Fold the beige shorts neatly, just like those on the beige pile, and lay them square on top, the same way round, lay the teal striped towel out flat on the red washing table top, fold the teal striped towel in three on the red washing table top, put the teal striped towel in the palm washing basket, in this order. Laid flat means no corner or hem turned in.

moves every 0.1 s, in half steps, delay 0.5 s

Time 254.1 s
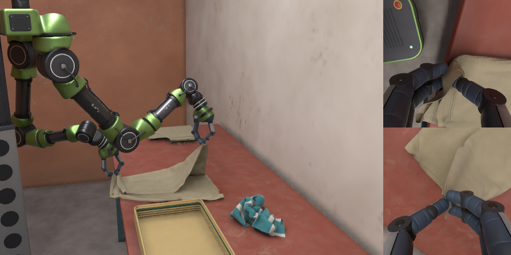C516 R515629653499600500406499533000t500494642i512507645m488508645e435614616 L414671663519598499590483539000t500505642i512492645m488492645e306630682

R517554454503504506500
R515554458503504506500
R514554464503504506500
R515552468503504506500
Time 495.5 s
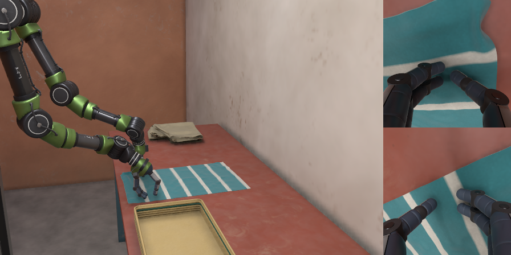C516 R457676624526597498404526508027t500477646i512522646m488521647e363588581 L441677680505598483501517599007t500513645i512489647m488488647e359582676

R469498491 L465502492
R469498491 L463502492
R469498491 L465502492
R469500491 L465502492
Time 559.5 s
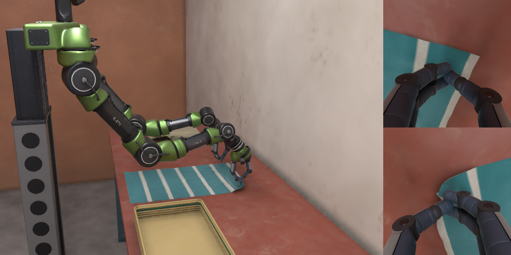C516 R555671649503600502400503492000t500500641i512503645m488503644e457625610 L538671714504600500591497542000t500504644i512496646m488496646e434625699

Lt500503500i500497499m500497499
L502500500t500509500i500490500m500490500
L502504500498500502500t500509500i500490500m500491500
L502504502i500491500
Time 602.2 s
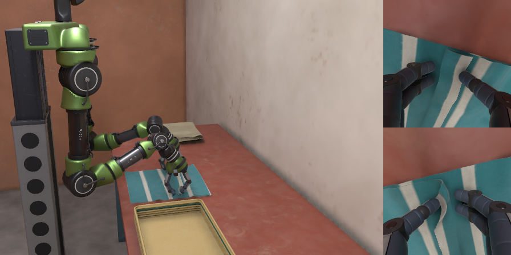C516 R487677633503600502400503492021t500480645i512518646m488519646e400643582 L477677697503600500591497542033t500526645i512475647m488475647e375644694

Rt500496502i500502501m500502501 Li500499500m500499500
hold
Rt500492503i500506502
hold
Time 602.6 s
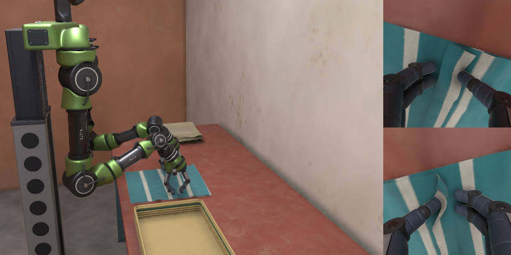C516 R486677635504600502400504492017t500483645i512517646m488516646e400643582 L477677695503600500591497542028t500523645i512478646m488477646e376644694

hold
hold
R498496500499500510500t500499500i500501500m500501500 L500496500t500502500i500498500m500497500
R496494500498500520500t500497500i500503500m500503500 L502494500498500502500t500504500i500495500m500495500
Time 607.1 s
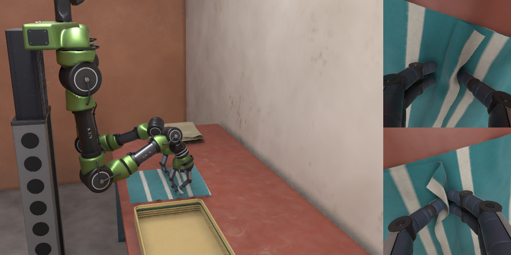C516 R487676639480598500402480492000t500490646i512507647m488508647e413643591 L478677689502600499591499542029t500523645i512478647m488477647e378644694

Ri500478488
Rt500524486
Ri500479489
L500498500500500502500
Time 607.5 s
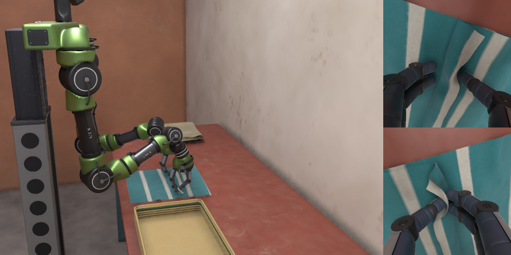C516 R487676639480598500402480492000t500491647i512507649m488505648e413643591 L478677689502600499591499542029t500523645i512478647m488477647e378644694

L500498500497500506500
L500496502493500513500
L500496504490500521500
L501494506489500527500
L503492508487500530500
L501492510485502530500
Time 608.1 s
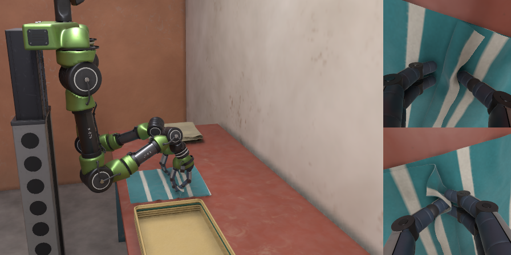C516 R487676639480598500402480492000t500493645i512505647m488503647e413643591 L478677689501600499591500542029t500523645i512478647m488477647e379644694

L501492510487502528500
L499492510489500525500
L497492508489500523500
L495494509491500523500
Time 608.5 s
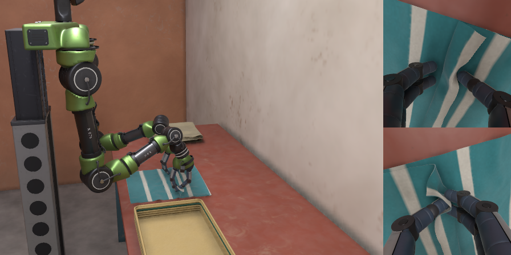C516 R487676639480598500402480492000t500493645i512505647m488503647e413643591 L478677689488599493590514541029t500523645i512478647m488477647e388643693

L495494509492500519500
L493494509494500517500
L491496507493500513500
L489496505
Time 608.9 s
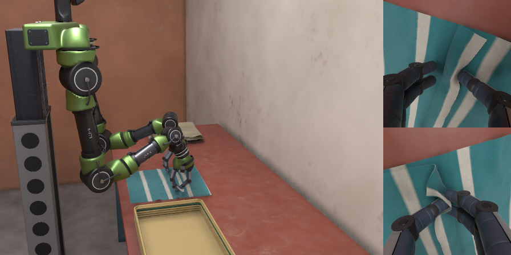C516 R487676639480598500402480492000t500493645i512505647m488503647e413643591 L478676691473595486587530539029t500523645i512478647m488477647e395642693

hold
hold
hold
hold
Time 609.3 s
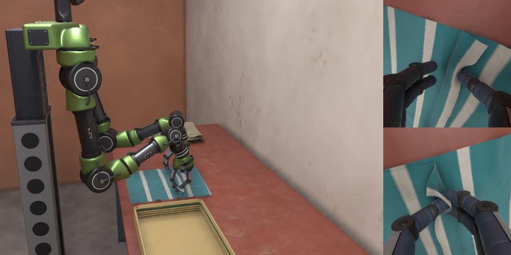C516 R487676639480598500402480492000t500493645i512505647m488503647e413643591 L477675692461590481582544537029t500523645i512478647m488477647e401641694

hold
hold
hold
R498492498 L502496500t500506500i500494500m500495500
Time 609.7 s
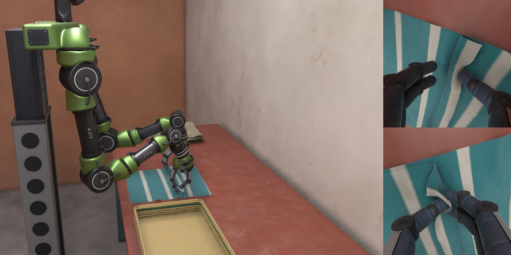C516 R487676639480598500402480492000t500493645i512505647m488503647e413643591 L476674693458588479581547536029t500523645i512478647m488477647e402641695

R498486498500500496500 L504494500
R498480498501500494500 L508494499502500498500
R498478500501500492500 L510492499504500496500
R498474498501500490500 L512492497503500494500
R500470498501500488500 L514492496501500494500
R500468498501500490500 L516492496
R502468500501500490500 L517492494500500496500
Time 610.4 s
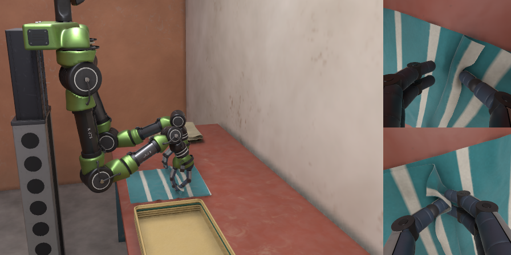C516 R487675639481598500402481492000t500493645i512505647m488503647e412643591 L476674693458588479581547536037t500528645i512473647m488474647e403640695

R504468500501500492500 L517494494500500496500
R506468501501500494500 L517494492500500496500
R506466501501500494500 L517494490500500496500
R508466501501500494500 L517494488499500494500
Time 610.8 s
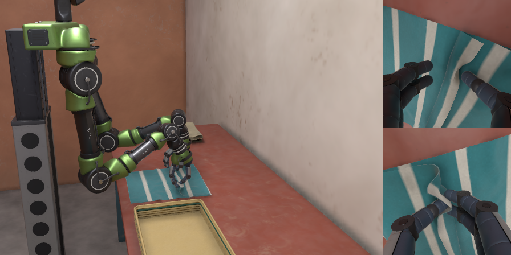C516 R487670639488599501401488492000t500493645i512505647m488503647e411644590 L479673693461590480582543537040t500529645i512472647m488473647e404640694

R510468503501500494500 L517494488
R510472503501500494500 L517496486500500496500
R510474503501500494500 L515496486500500496500
R510476503501500494500 L513498488
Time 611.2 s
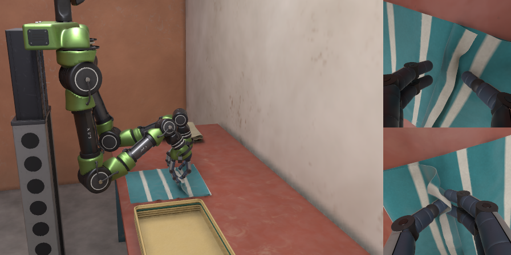C516 R489664639492600502401492492000t500493645i512505647m488503647e412643591 L482672691463591480583542537040t500529645i512472647m488472647e406639694

R510480503 L509498491500500496500
R508484501502500496500 L507498491
R504488502
R500494500
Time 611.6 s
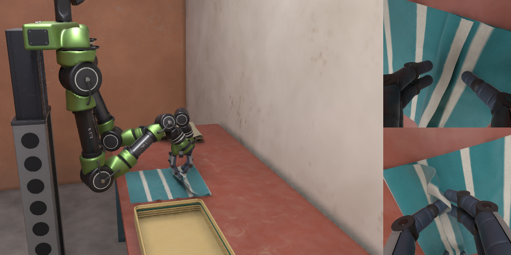C516 R490659639496600502400496492000t500493645i512505647m488503647e413643592 L485671689465592480584540537040t500529645i512472647m488472647e408639694

hold
hold
hold
hold
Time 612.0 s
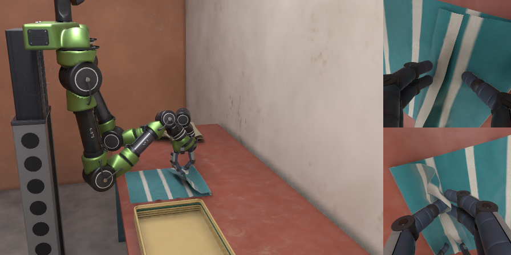C516 R493656640499600503400499492000t500493645i512505647m488503647e415643593 L488671688467592480585539537040t500529645i512472647m488472647e409639693

L498500496
L497502492
L497506488500500502500
L496506484
L494506485498500502500
L494506485498500502500
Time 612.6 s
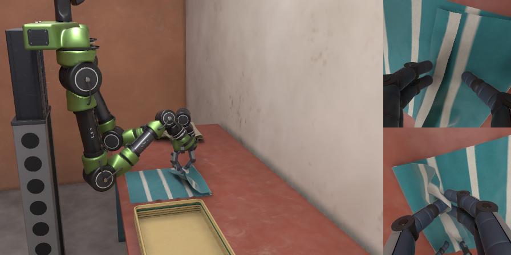C516 R493655640499600503400500492000t500493645i512505647m488503647e415643593 L488671687467592480585538537040t500529645i512472647m488472647e409639693

L490506485
L488506485498500502500
L486504485
L484504486
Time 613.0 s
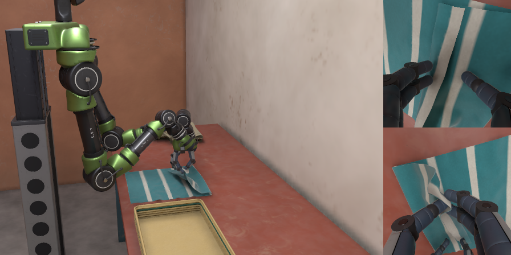C516 R493655640499600503400500492000t500493645i512505647m488503647e415643593 L488672685466592479584539537040t500529645i512472647m488472647e409639693

L481502488500500502500
L477502489
L475500491
L473500493
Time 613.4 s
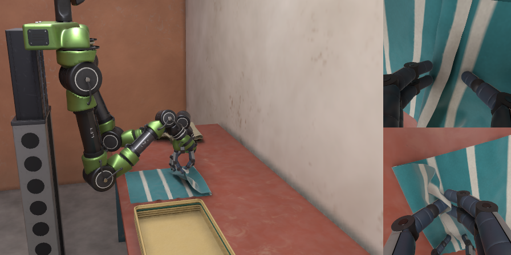C516 R493655640499600503400500492000t500493645i512505647m488503647e415643593 L486673682465591479584541536040t500529645i512472647m488472647e408639692

L474500499
L474498505
L477498513
L480500516502500500500
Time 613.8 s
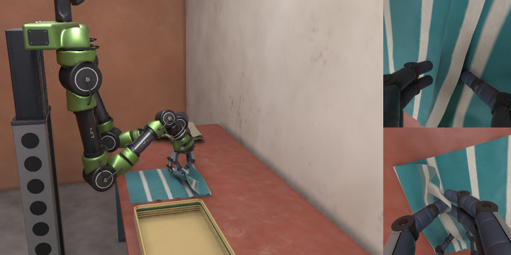C516 R493655640499600503400500492000t500493645i512505647m488503647e415643593 L482674680464591479583541536040t500529645i512472647m488472647e405640692

L484500520504500500500
L484500522504500502500
L487498524504500502500
L487498524
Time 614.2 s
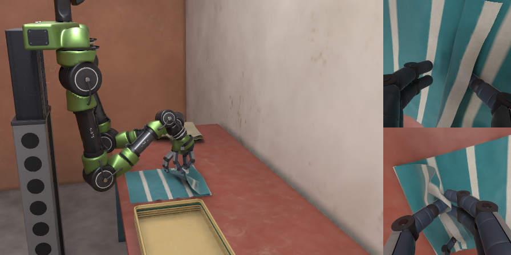C516 R493655640499600503400500492000t500493645i512505647m488503647e415643593 L478674680464591479583542536040t500529645i512472647m488472647e402641692

L489498523
L491500523
L490500521502500500500
L490500519
